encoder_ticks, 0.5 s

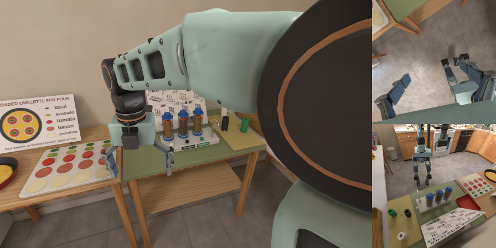R joints -16 5 20 102 -2 74 36, 364 233 296, 0 0 -100, 0 -100 0, 138. Torso joints 308. Base. Head -3 31. Camera 10 130 668, 86 -5 -51, -6 -100 0
1863,2100,2272,3203,2030,2891,2462,138,308,0,0,2048,2010,2399

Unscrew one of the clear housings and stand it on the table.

1862,2103,2273,3213,2029,2880,2463,138,360,0,0,2048,2010,2399
